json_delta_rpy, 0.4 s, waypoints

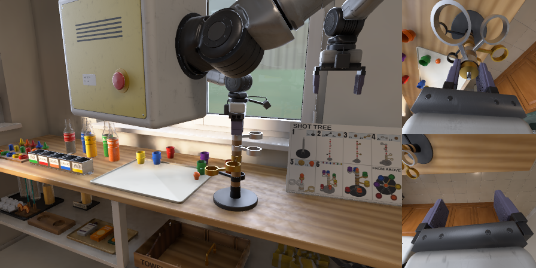R 398 -364 1238, 0 0 -100, 34 -94 0, 94. L 412 -52 1078, 0 0 -100, -92 -39 0, 35. Base. Camera -432 -508 1294, 78 58 -23, 59 -81 0

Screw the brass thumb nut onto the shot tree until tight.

{"right": {"position": {"x": 0.0, "y": 0.1, "z": 0.4}}, "left": {"position": {"x": -0.2, "y": 0.1, "z": 0.0}, "rotation": {"roll": 0.0, "pitch": 0.0, "yaw": -52.1}, "grip": 0.19}, "base": {"forward": 0.1, "left": -0.1, "turn_left": 0.0}}
